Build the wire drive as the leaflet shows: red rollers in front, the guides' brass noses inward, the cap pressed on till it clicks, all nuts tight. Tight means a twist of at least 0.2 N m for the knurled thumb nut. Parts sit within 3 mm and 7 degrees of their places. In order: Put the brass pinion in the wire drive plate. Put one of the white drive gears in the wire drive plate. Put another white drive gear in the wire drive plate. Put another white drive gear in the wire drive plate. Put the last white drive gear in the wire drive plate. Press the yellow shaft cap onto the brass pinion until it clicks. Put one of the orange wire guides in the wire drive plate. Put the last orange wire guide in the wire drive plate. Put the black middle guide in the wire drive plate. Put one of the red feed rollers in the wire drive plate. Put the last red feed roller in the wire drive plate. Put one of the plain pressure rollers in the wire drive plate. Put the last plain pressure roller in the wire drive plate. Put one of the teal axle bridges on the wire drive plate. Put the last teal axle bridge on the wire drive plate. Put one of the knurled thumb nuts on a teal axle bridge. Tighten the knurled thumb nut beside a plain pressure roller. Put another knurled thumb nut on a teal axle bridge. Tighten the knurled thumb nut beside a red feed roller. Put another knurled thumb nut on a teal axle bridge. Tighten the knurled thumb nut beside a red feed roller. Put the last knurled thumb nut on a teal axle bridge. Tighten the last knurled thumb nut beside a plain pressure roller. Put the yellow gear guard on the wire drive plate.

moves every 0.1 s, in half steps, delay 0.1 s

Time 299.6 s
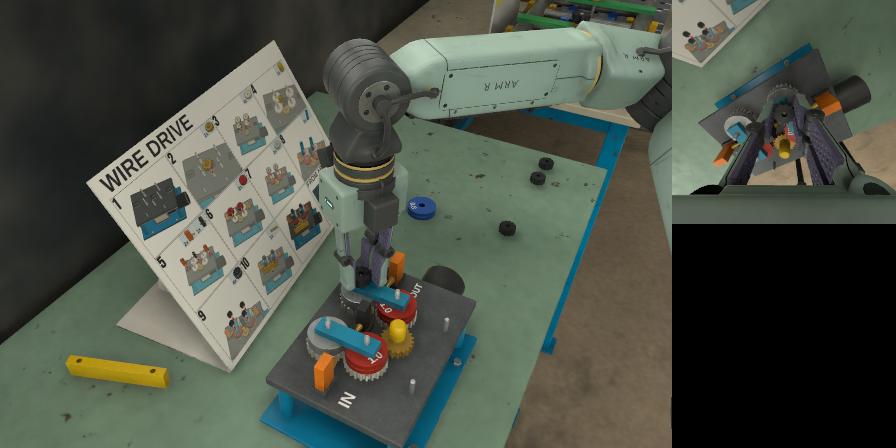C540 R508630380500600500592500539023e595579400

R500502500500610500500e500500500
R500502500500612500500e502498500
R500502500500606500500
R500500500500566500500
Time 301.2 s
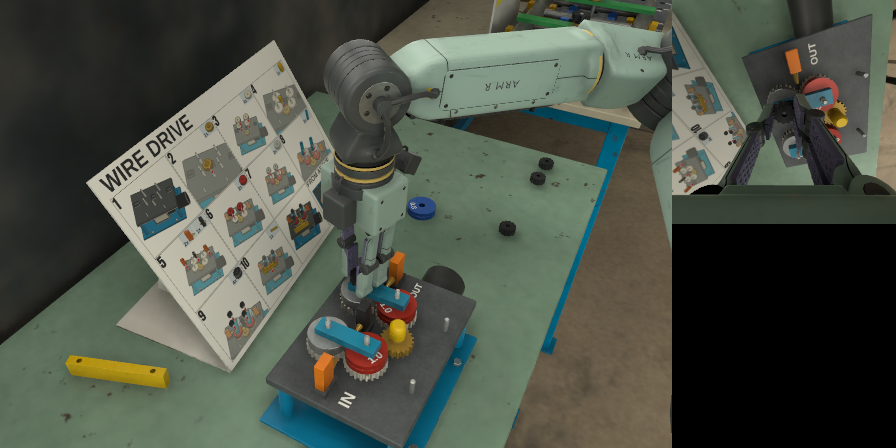C540 R508630380500600500569500428023e596578400

R500500500500502500510
R500500500500502500508
hold
hold
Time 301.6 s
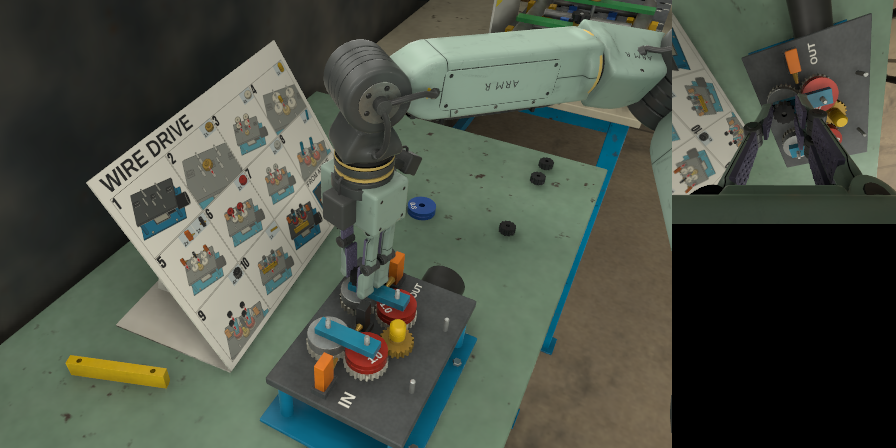C540 R508630380500600500569500427031e596578400

hold
hold
R500476500500496500500
R502454502500490500515
R516454517500470500500e513504502
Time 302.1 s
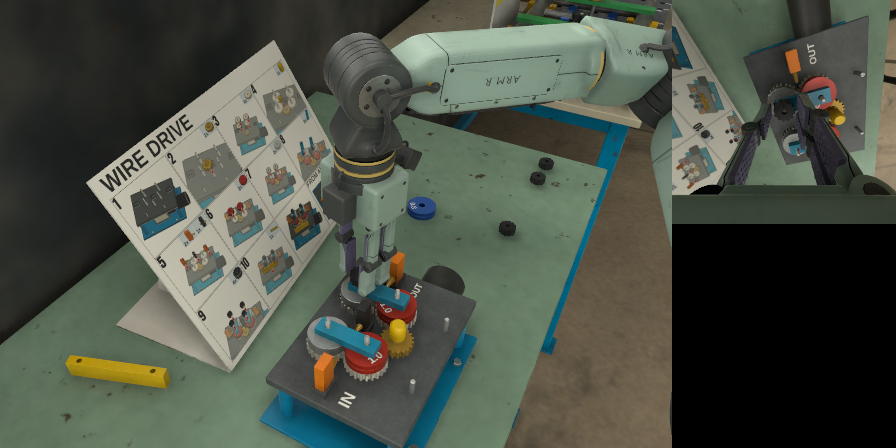C540 R508627380500600500570500429031e596577399

R534474536500450500500e528528509
R552498557500436500500e549550513
R567516572500430498500e570540502
R575524579500428498500e578528493
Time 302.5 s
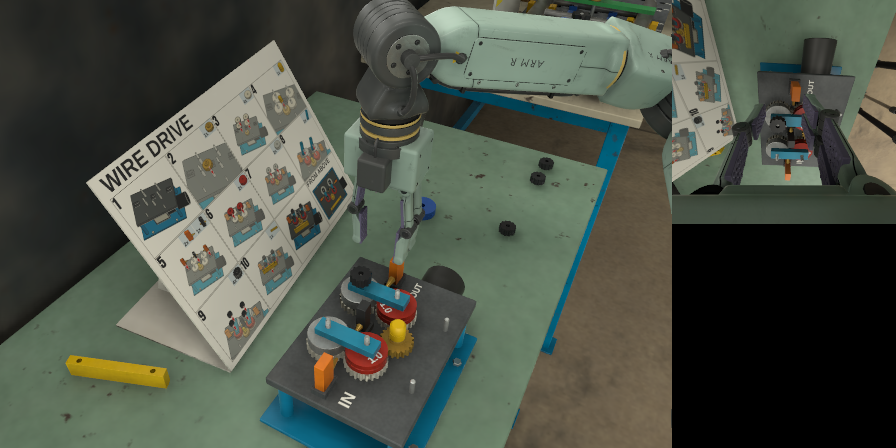C540 R518624391500600500594500466046e606584400

R575524581500426500500e580520484
R573524579500426500500e573512479
R573524581502426500500e568502474
R575522581502424500500e561512478
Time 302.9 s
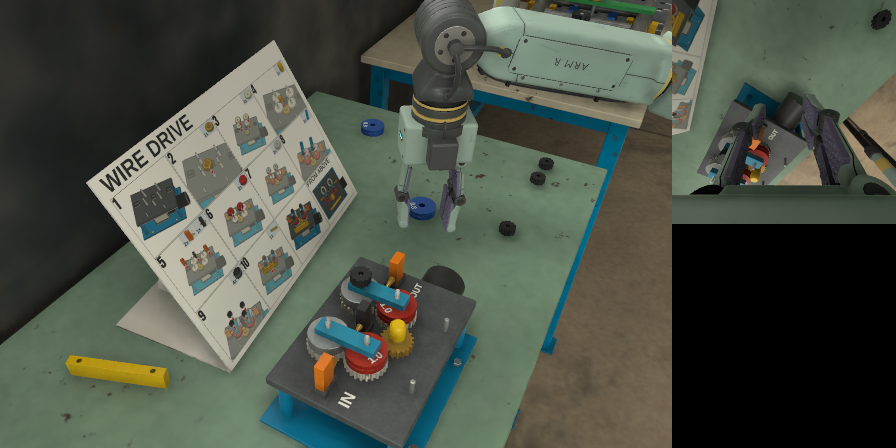C540 R533628406500600500599500514046e619587398

R575522579502426500500e553510477
R575524581502426498500e547516480
R575524581502424498500e541510480
R573524579500426500500e535506481
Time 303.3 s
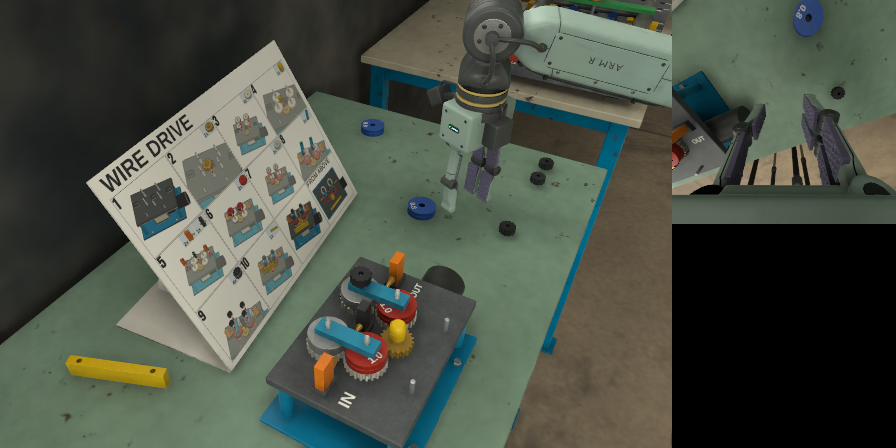C540 R549633423500600500577500564046e631590393

R575522581500426500500
R575522579502426500500
R573524579502426500500e517516493
R573524581502424500500e509500494
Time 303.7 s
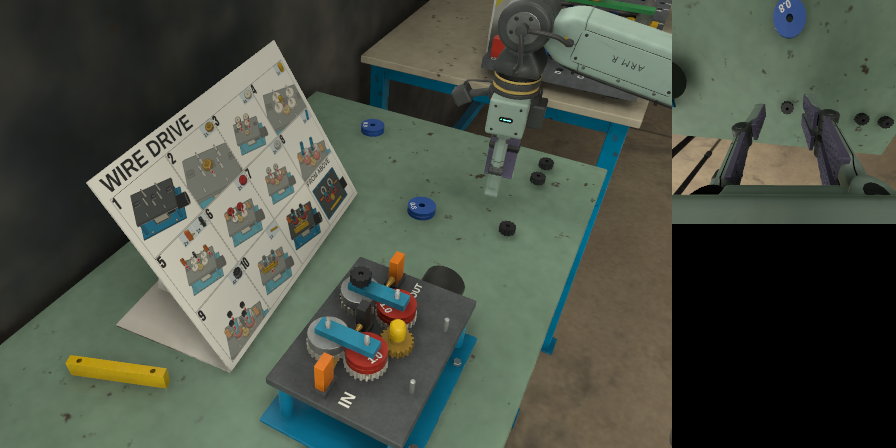C540 R565638441500600500533500595046e637594390

R576522583502424500500e507508496
R573522579502426500500e501518504
R573526581502424500500
R571526578502426500500
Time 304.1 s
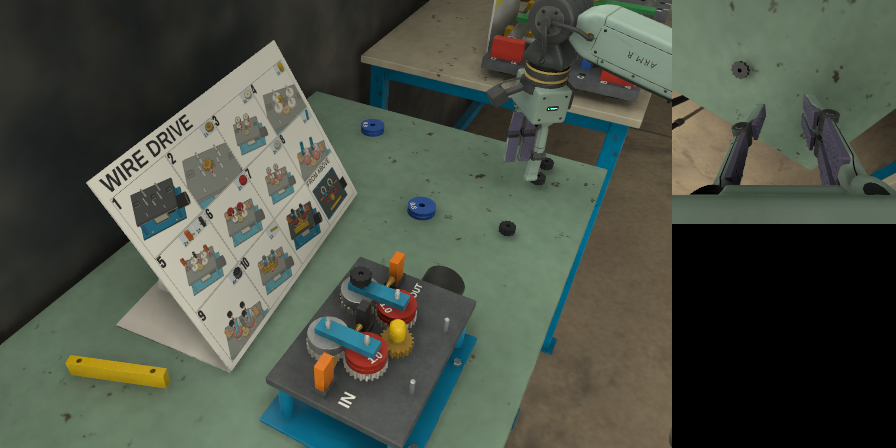C540 R583644460499600500471500596046e638597390

R563528571502430500500
R544534548502440498500
R519538525502456498500
R504526511502474500500
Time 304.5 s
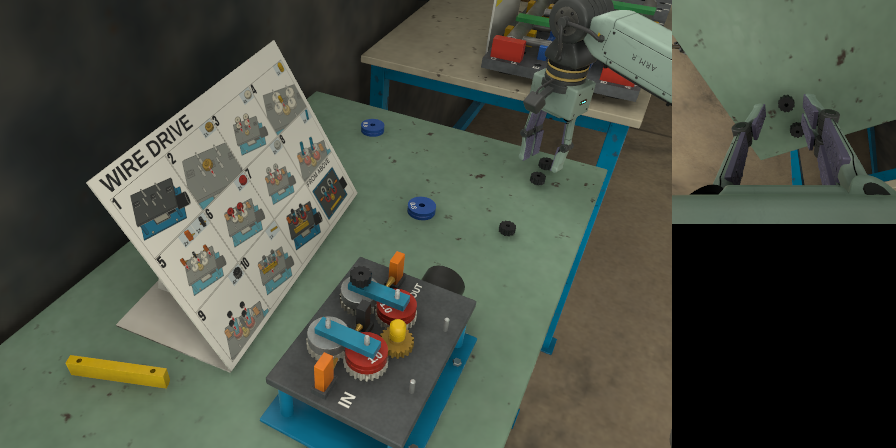C540 R593651471500600499434501575046e636602392

R501510504
hold
hold
hold
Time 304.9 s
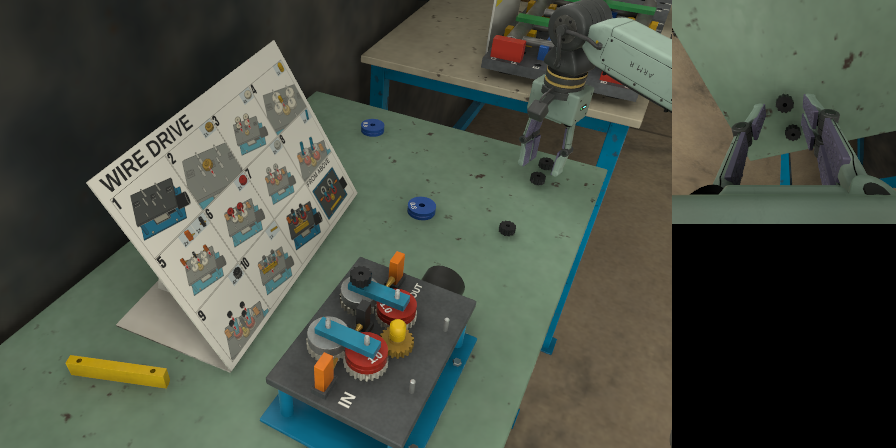C540 R593652471500600500431500572046e636602392

hold
R500514502
R498528502
R498530502
R498524500
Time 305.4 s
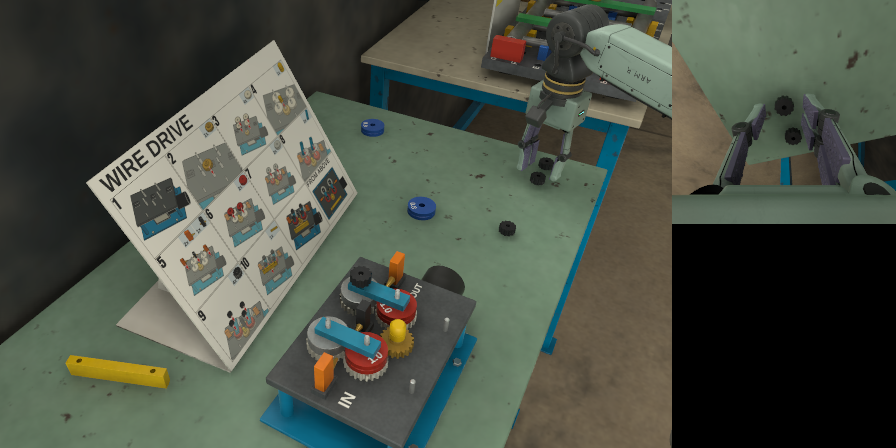C540 R593656472500600500431500572046e636604393

R500520500
R500518500
R500512500
hold
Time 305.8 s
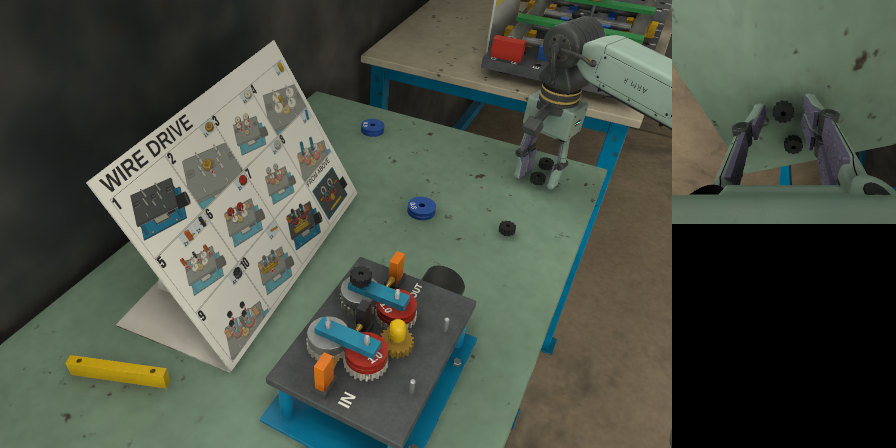C540 R593660472500600500431500572046e637606393

hold
R500500500500500500460
R500500500500500500460
R500500500500500500460
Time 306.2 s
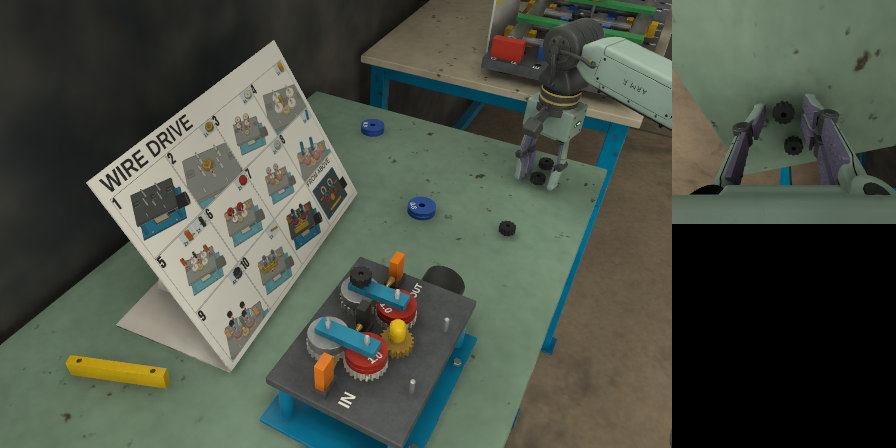C540 R593660472500600500431500572043e637606393

R500500500500500500460
hold
hold
hold
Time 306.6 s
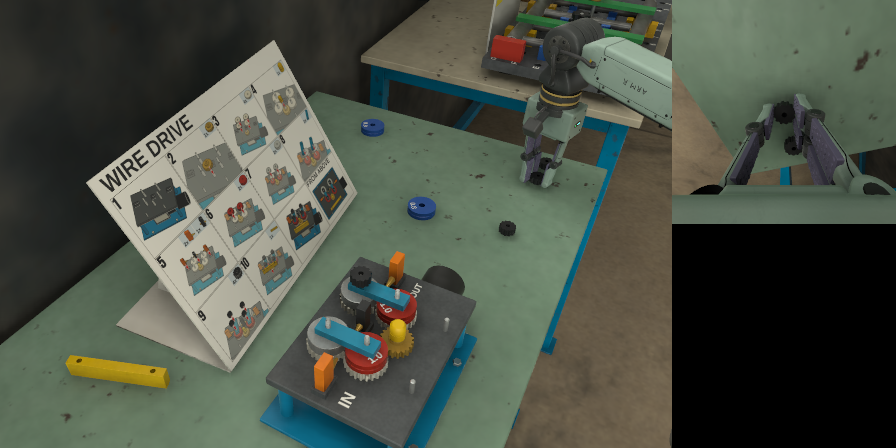C540 R593660472500600500431500572024e637606393

hold
hold
hold
R500474500500494500500
R497448496500484500500
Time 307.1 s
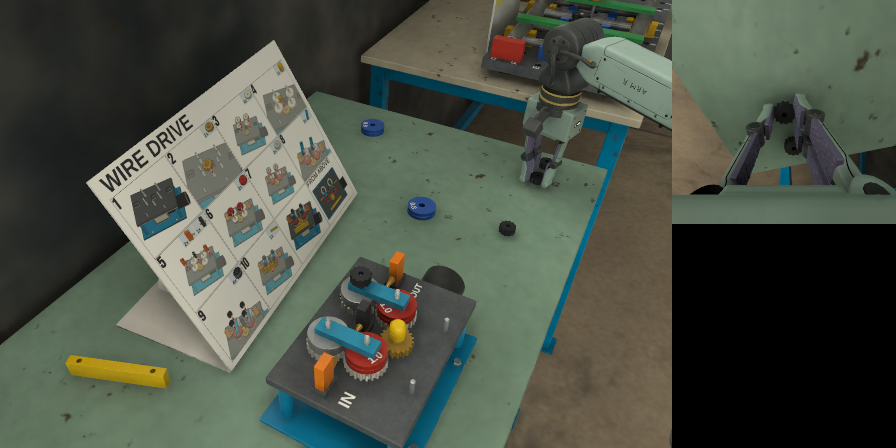C540 R593660472500600500431500572023e637606393

R484430479500462500500
R467432456500444500500
R449446431500440500500
R434464413498440500500
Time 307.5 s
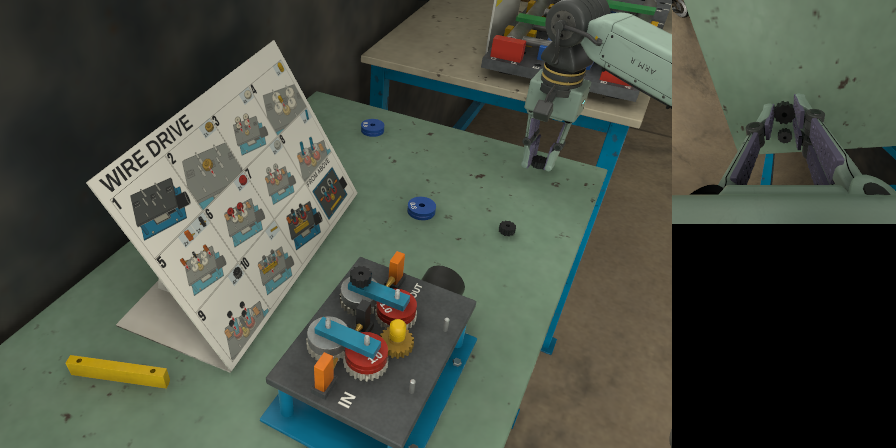C540 R588646465500600501412499547023e639599390

R431472408498440498500
R428474404498440500500e511464484
R427474402498440500500e504466489
R425474401498438500500e495476497
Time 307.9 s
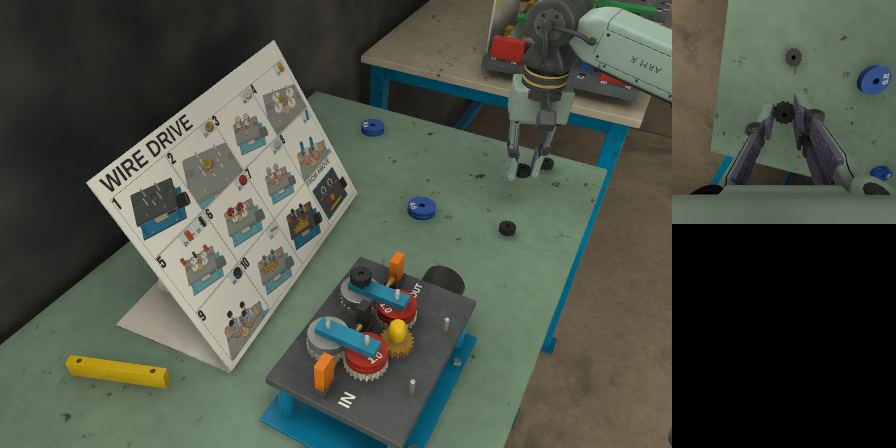C540 R574640446500600501400500505023e641593387

R426476403498438500500
R426474405496438501500
R426474403496438501500
R426474405498440500500
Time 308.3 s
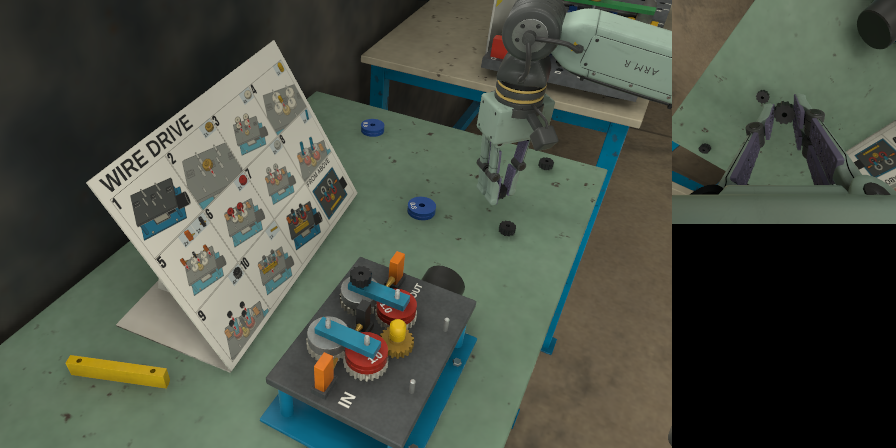C540 R558634425500600501408501460023e638591389

R426474405498440500500
R428474404498440500500
R428474404498440500500
R426474405498438500500
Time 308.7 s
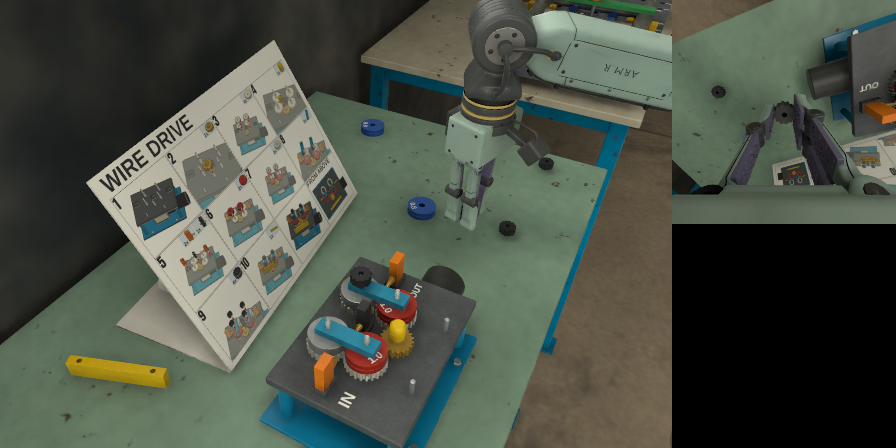C540 R545629407500600501431501428023e631589392

R426474403498438500500e424480527
R428474404498440500500
R431476408498440500500
R439484420498446500500
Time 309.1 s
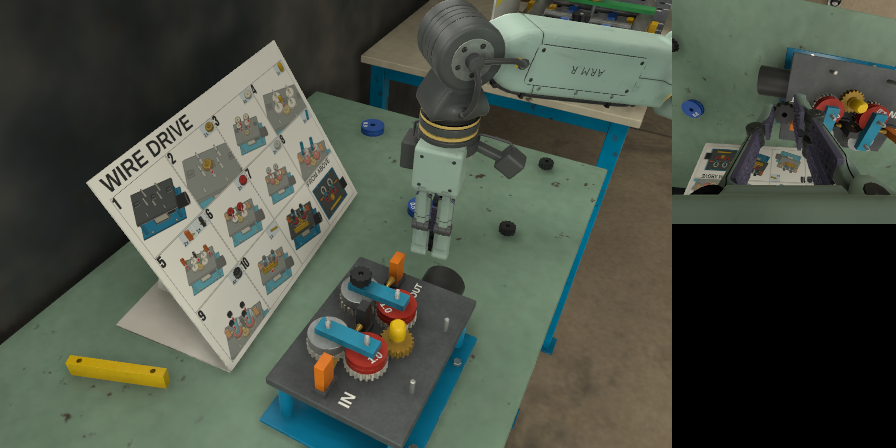C540 R529624386500600501469501405023e615585398

R456504442498454500500
R473522467500462502500
R489522488500478502500
R497508496
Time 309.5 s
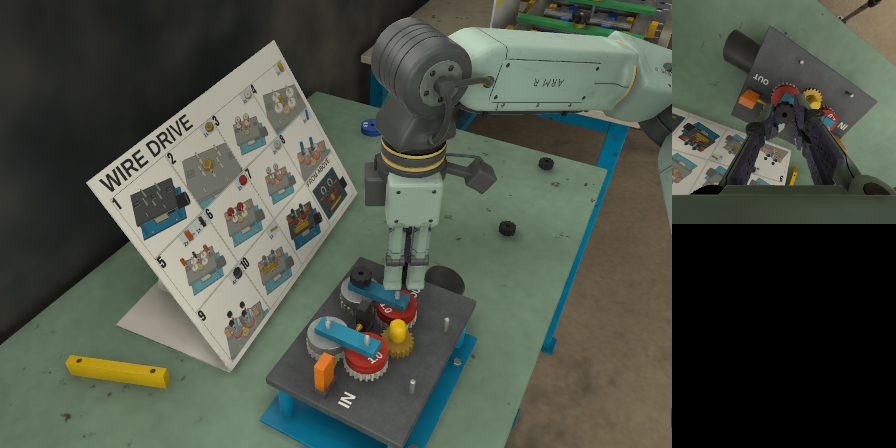C540 R519624374500600501504501400023e602586402

hold
hold
R500506502
R500512502e504500499
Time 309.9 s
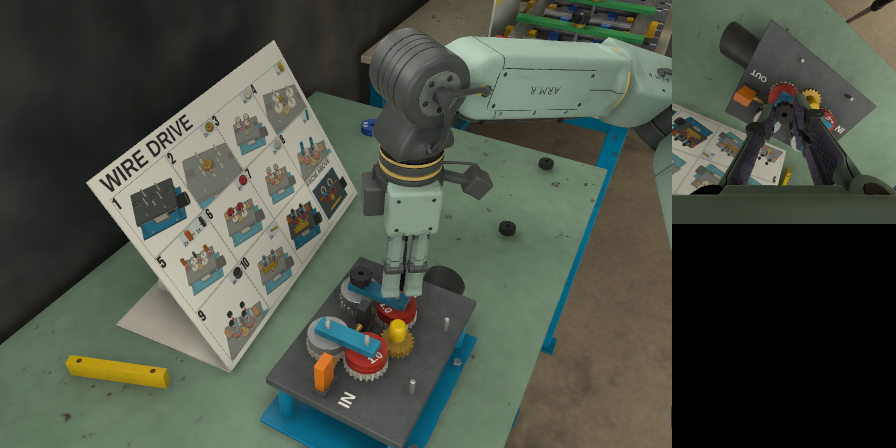C540 R519625373500600501507501400023e601588402

R500516502
R500514502
R500514500498500500500
R500514500
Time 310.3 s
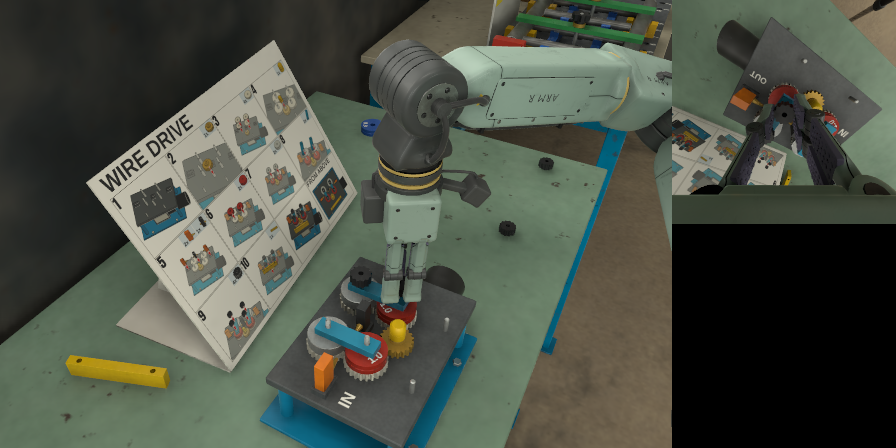C540 R519629373500600500507500400023e602589403

R500510500
hold
hold
R500502500500550500500
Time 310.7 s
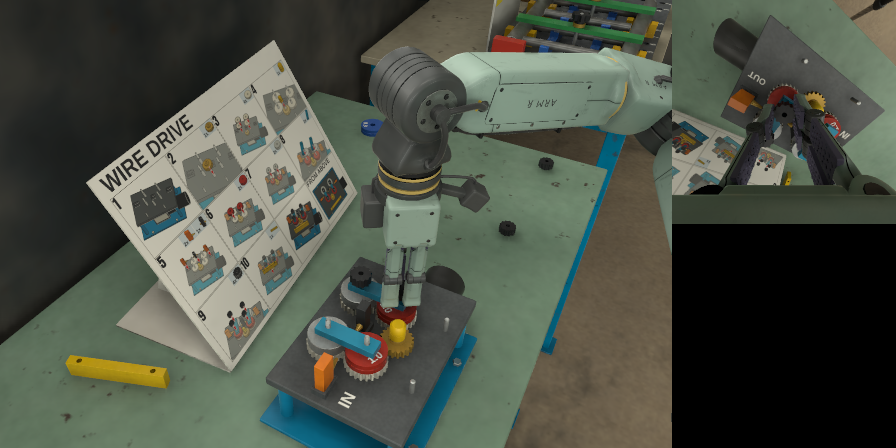C540 R519630374500600500507500400023e602589403

R500502500500598500500e515454483
R500502500500618500500
R500502500500618500500
R500502500500622500500e507470486
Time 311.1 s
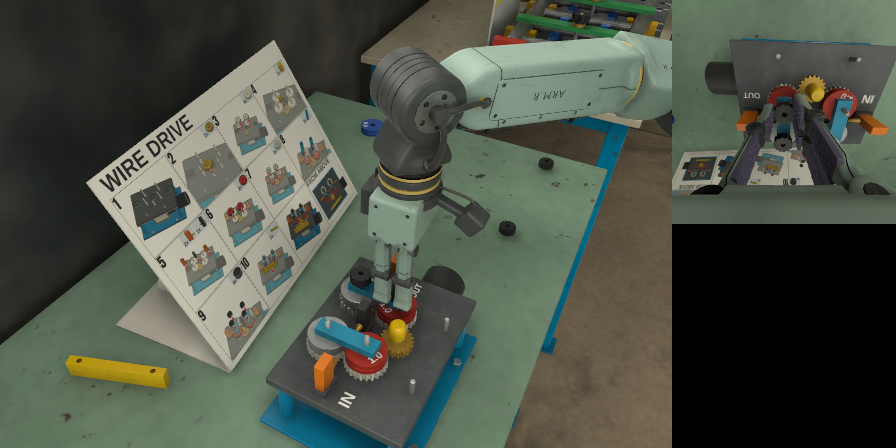C540 R519630373500600500434500425023e605579399

R500502500500620500500e498502500
R500502500500620500500e495508503
R500502500500620500500e500498498
R500502500500620500500e500498500
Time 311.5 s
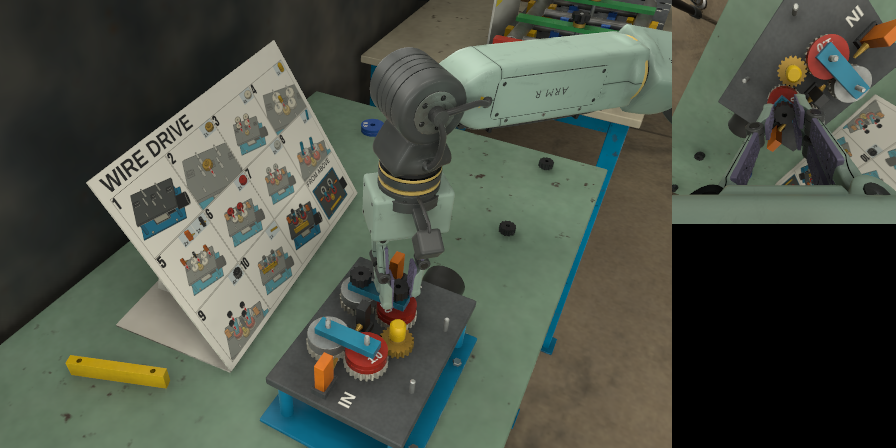C540 R519630373500600500400500504023e605578398

R500502500500618500500e498500500
R500502500500620500500e498500500
R500502500500620500500e498506502
R500502500500622500500e496506503
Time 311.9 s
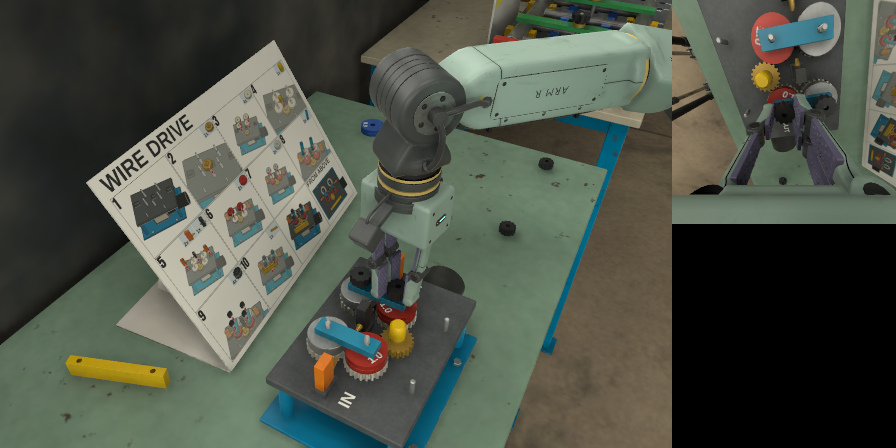C540 R519630373500600500440500580023e605579399

R500502500500618500500e500500500
R500502500500620500500e500500500
R500502500500618500500e500500500
R500502500500620500500e500500500
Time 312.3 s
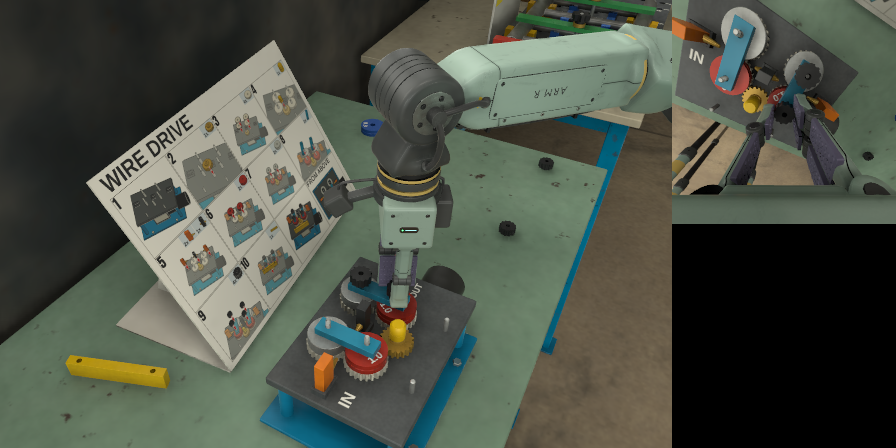C540 R519630373500600500523500597023e605578399

R500502500500620500500e498506502
R500502500500622500500e500496498
R500502500500618500500e502496498
R500502500500620500500e500504502
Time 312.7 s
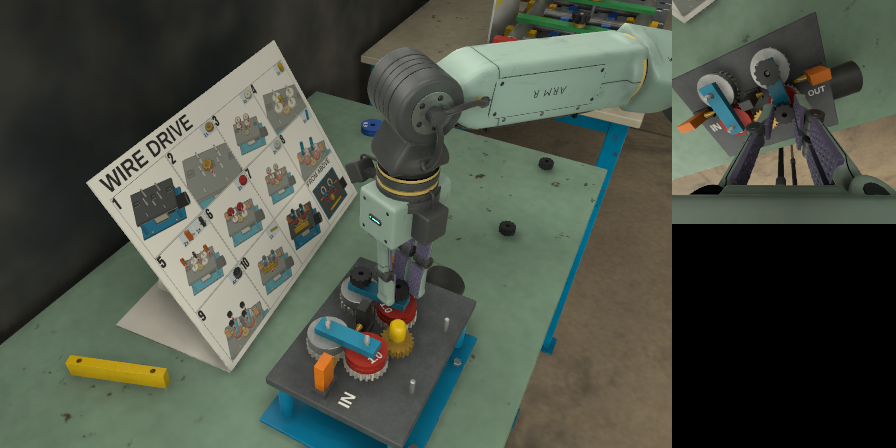C540 R519630373500600500590500544023e605578398

R500502500500620500500e500504502
R500504500500618500500e500502502
R500504500500622500500e503492495
R500504500500618500500e503490495
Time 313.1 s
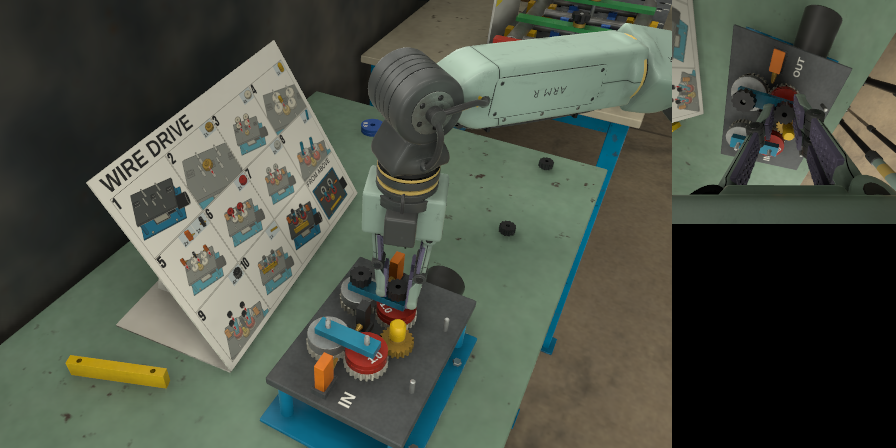C540 R519630374500600500591500458023e605578398

R500504500500610500510
R500504500500570500507e506478489
R500502500
hold
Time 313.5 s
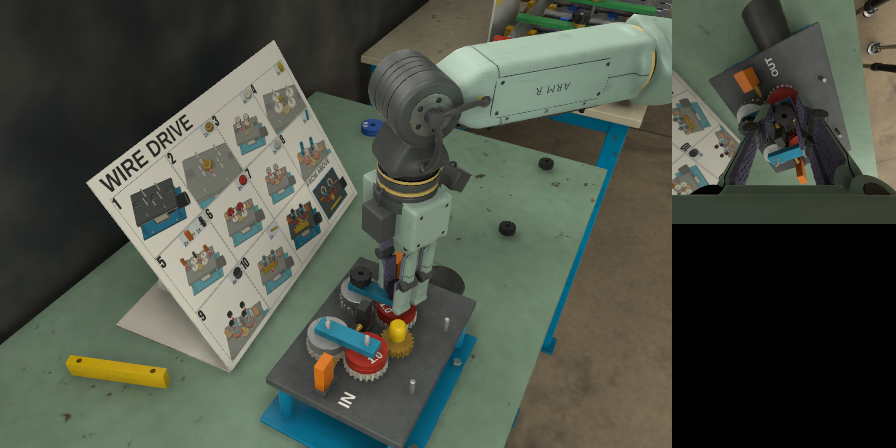C540 R519631373500600500557500418030e606574396

hold
hold
R500498500500450500500
R500496500500400500500
R500498500500382500500e483560528
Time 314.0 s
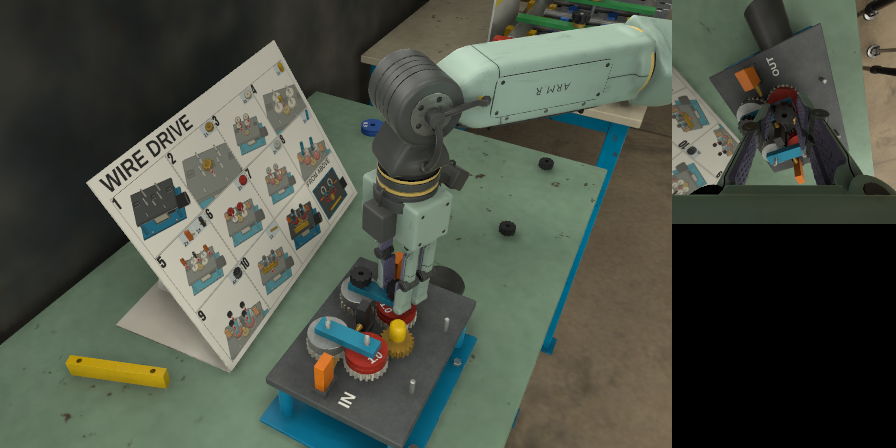C540 R519630373500600500576500435030e605579399

R500500500500382500500
R500500498500382500500e488532513
R500500500500382500500e496508503
R500500500500380500500e500500500
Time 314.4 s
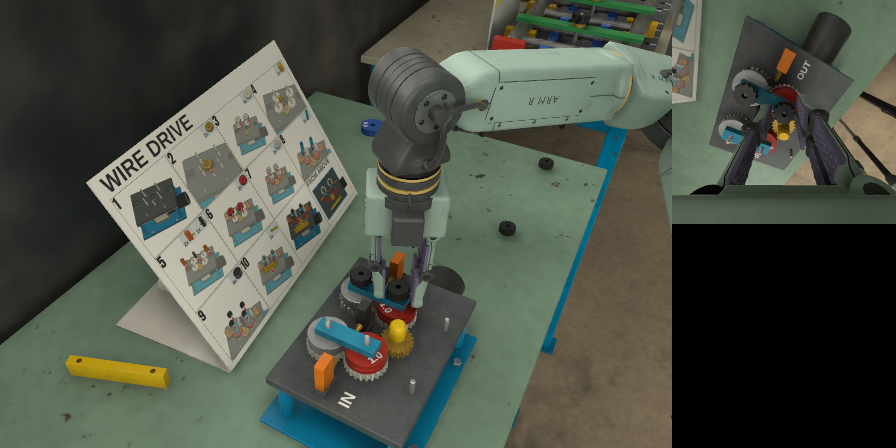C540 R519630373500600500599500516030e603587402

R500500500500378500500e500498500
R500500500500380500500e498506502
R500500500500380500500e500500500
R500502500500378500500e502496498
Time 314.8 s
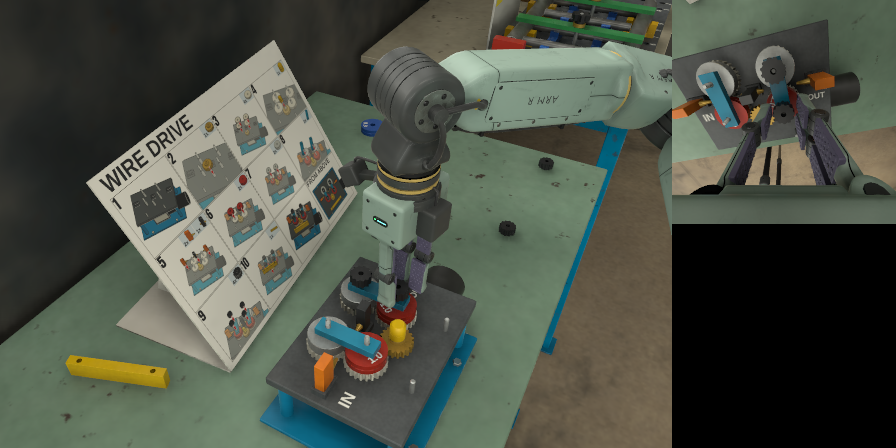C540 R519630373500600500548500588030e603587402

R500500500500382500500e500500500
R500500500500380500500e502498500
R500500500500380500500e498506502
R500500500500378500500e500500500
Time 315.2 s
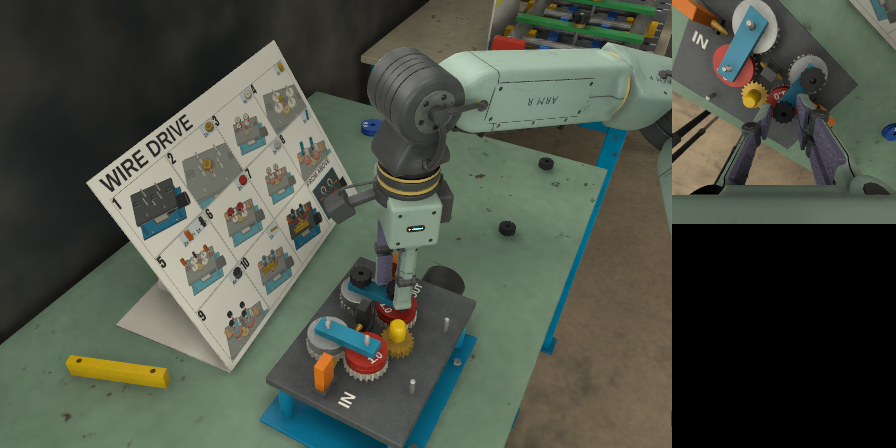C540 R519630374500600500463500593030e603587402

R500500500500380500500e502494498
R500500500500378500500e500500500
R500500498500378500500e500500500
R500500500500378500500e498506502
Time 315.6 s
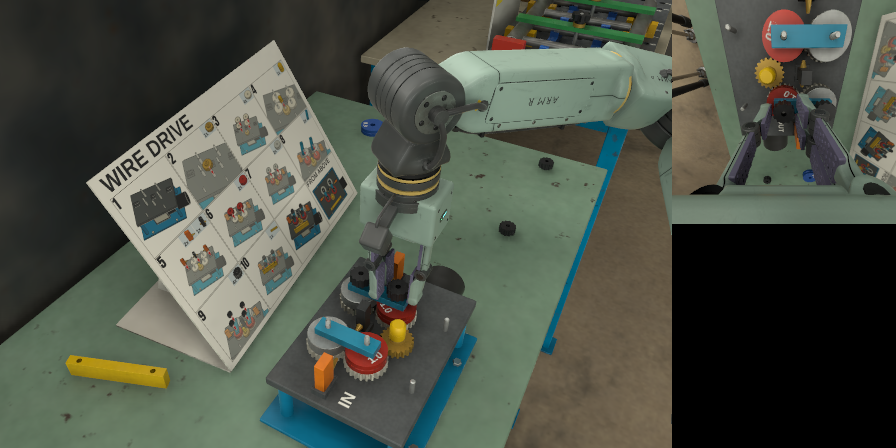C540 R519630373500600500404500529030e603587402

R500500500500380500500e500500500
R500500500500380500500e504492497
R500500500500390500469e500500500
R500500500500430500500
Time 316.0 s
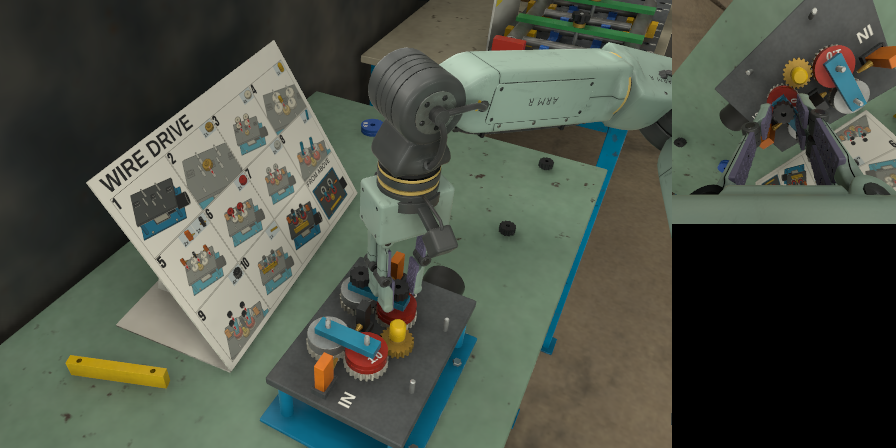C540 R519630373500600500412500453030e603587402

R500500500500472500500
hold
hold
hold
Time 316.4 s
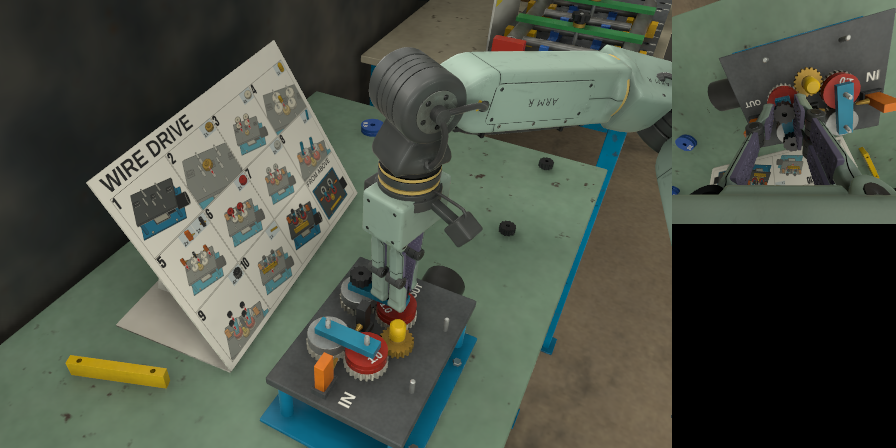C540 R519630373500600500431500428024e602588402

R500500500500508500500
R500500500500550500500
R500500500500594500500
R500500500500614500500e515440475
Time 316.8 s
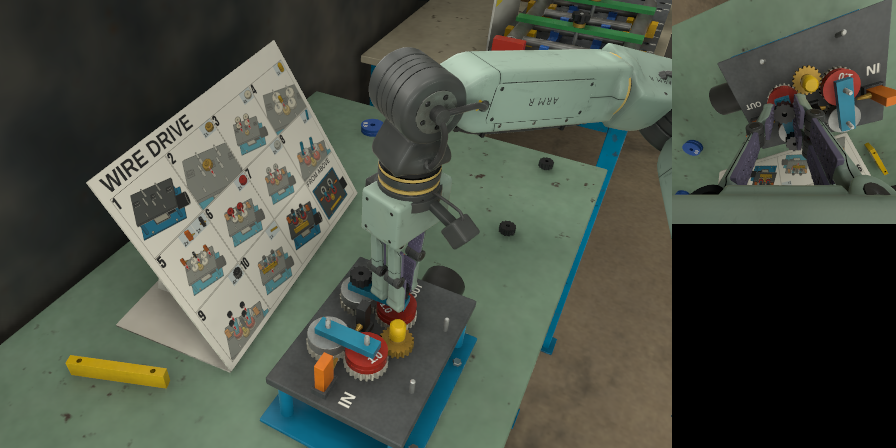C540 R519630373500600500415500448023e604584401

R500500500500618500500e509464484
R498500500500622500500e501490496
R498500500500620500500e500496498
R498500500500620500500e502498500
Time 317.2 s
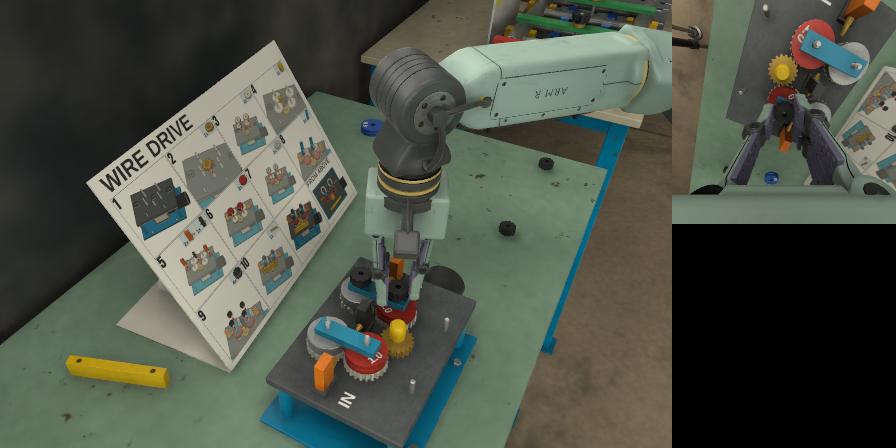C540 R519630373500600500402500522023e605579399

R500500500500620500500e500500500
R500500502500622500500e500500500
R500500502500622500500e498504502
R500500502500620500500e498506502
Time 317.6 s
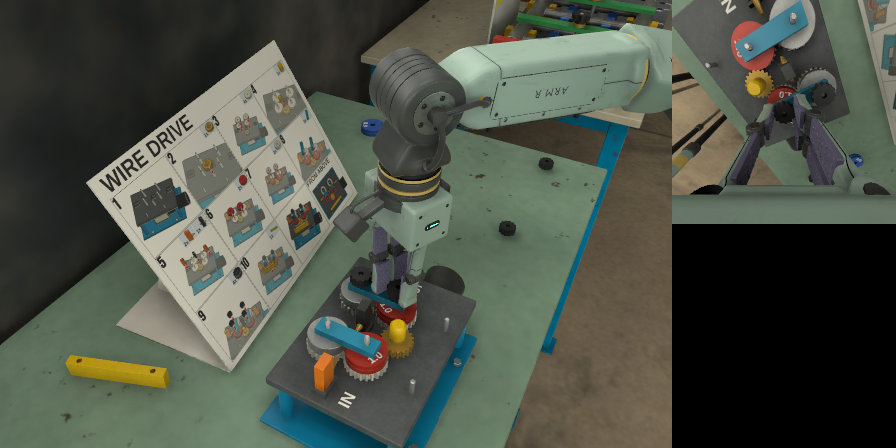C540 R519630373500600500466500594023e605579399

R500500502500620500500e500498498
R500500502500622500500e500498498
R500500502500622500500e500498500
R500500502500622500500e500498500
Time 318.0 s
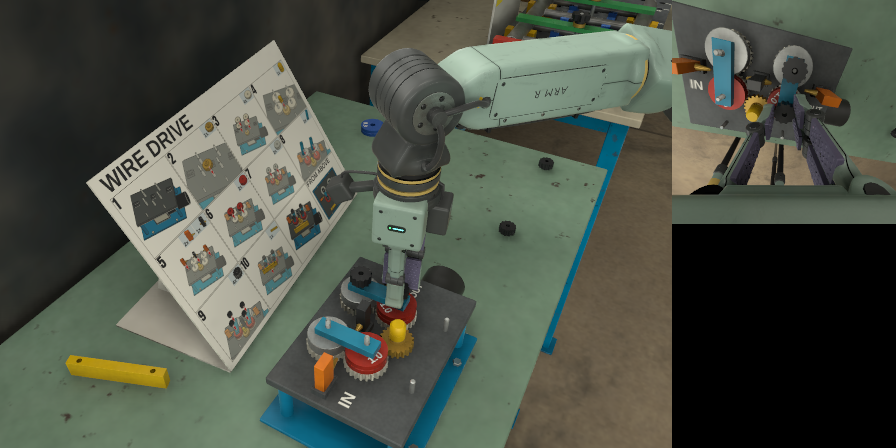C540 R519630373500600500552500586023e605578398

R500500502500620500500e498506502
R500500502500620500500e502496498
R500500500500624500500e504494497
R502502500500624500500e500504502
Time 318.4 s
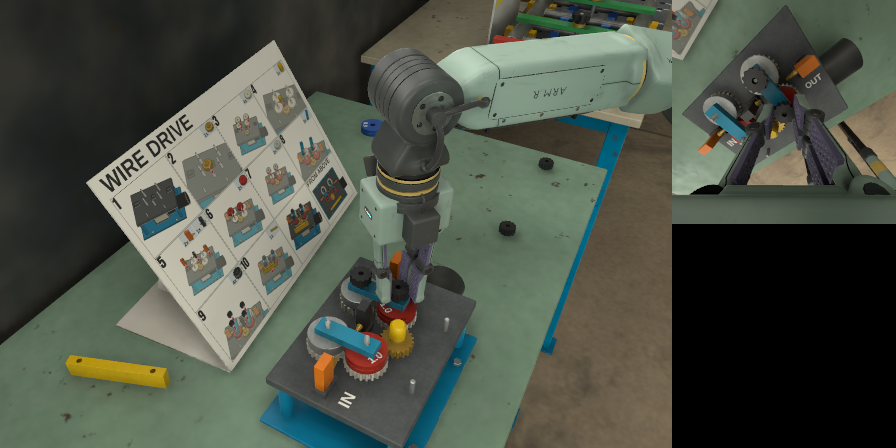C540 R519630373500600500599500513023e605578398

R502502500500620500500e504496497
R502502500500618500500e506482491
R502502500500612500510e504484491
R500502500500572500507
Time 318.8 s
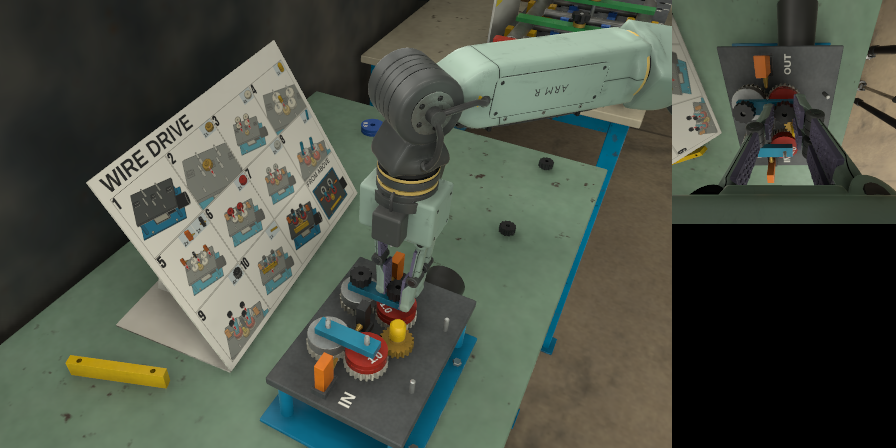C540 R519630373500600500573500432023e606576397

R500500500500526500500
hold
hold
hold
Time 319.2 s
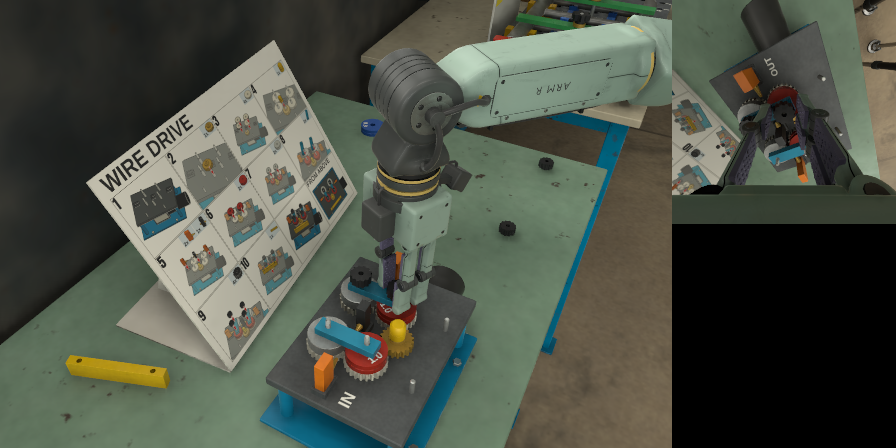C540 R519630373500600500557500418030e606575397

R500500500500450500500
R500500500500402500500e487552525
R500502500500382500500
R500502500500378500500
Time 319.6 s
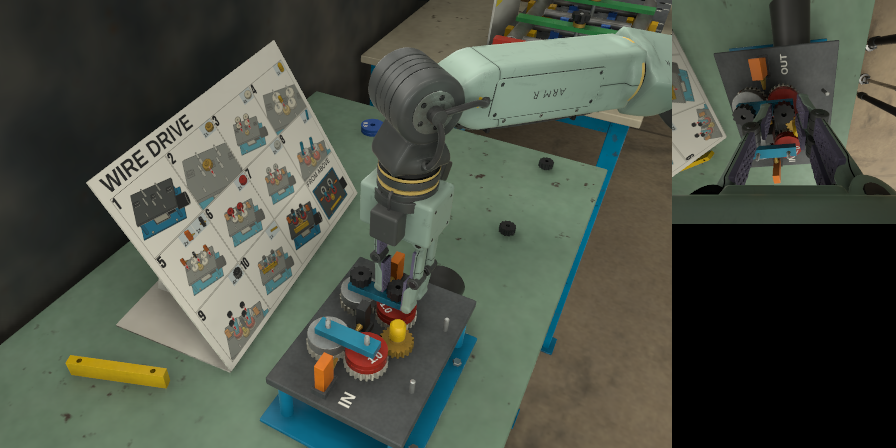C540 R519630374500600500587500452030e605580399

R500500500500380500500e494528511
R500500500500378500500e498502500
R500500498502380500500e498500500
R500500498500380500500e500498500
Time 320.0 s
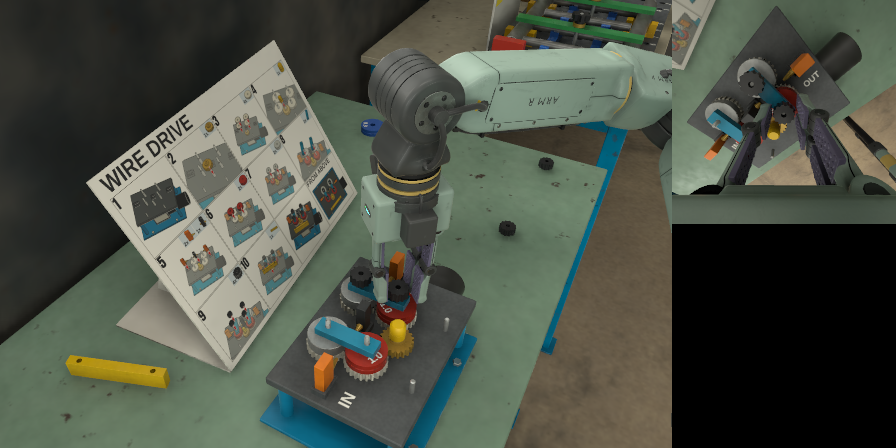C540 R519630374500600500592500538030e603587402

R500500500500380500500e498506502
R500500502500378500500e500502500
R500500500500382500500e500500500
R500500500500378500500e500500500
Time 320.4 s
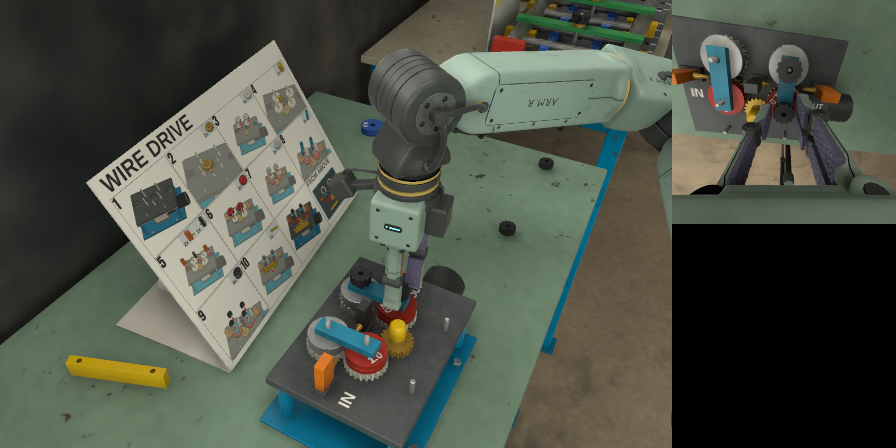C540 R519630374500600500528500596030e603587402

R500500500500380500500e502494498
R500500500500380500500e500500500
R500500500500378500500e500502500
R500500500500380500500e500500500
